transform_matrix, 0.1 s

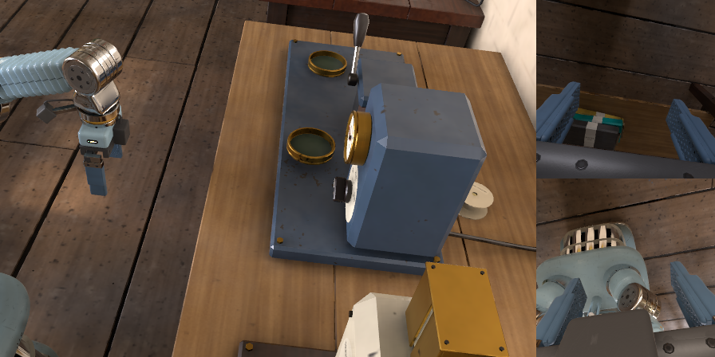R 321 -203 839, 0 0 -100, 0 -100 0, 94. L 424 203 838, 0 0 -100, 0 100 0, 94. Camera 712 -553 1575, 1 73 -68, 99 7 10
right matrix: 1.000 0.000 -0.001 0.321 0.000 -1.000 0.000 -0.203 -0.001 0.000 -1.000 0.839; gripper: 0.094
left matrix: -1.000 0.001 -0.001 0.424 0.001 1.000 0.000 0.203 0.001 0.000 -1.000 0.838; gripper: 0.094

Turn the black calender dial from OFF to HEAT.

right matrix: 1.000 0.000 -0.001 0.321 0.000 -1.000 0.000 -0.203 -0.001 0.000 -1.000 0.849
left matrix: -1.000 0.000 -0.001 0.424 0.000 1.000 0.000 0.202 0.001 0.000 -1.000 0.848
